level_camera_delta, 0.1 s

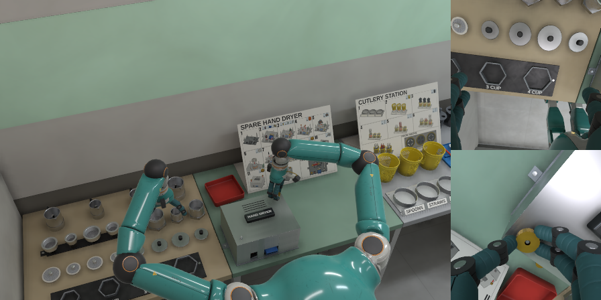R 186 1345 1221, 0 100 0, -49 0 -87, 18, tips 0 -17 145, 12 17 146, -12 17 147. L -224 1260 1027, 0 100 0, 92 0 39, 126, tips 0 75 145, 12 -74 147, -12 -74 147. Base. Camera 2346, -1 68 74, 100 1 0

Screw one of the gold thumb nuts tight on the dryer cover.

R501500499500555500486t500510496i500492497m500491497 L500500500
